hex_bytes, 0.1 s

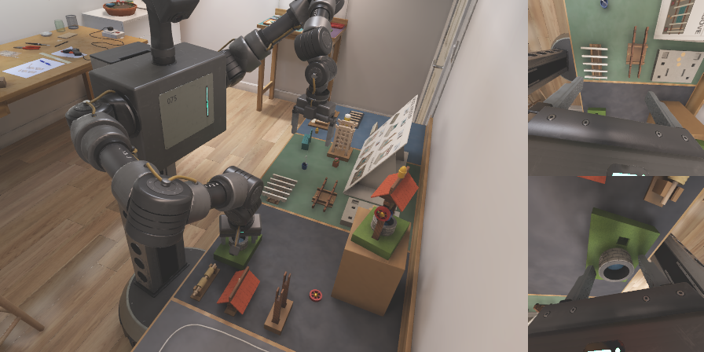R -27 779 725, -5 94 34, -99 -1 -12, 76. L 184 570 987, 0 100 0, 83 0 -55, 110. Base. Camera 823, 4 60 80, 100 -6 0

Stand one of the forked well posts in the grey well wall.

7DC7FD76B82080A812A72800800800800800800000800800800
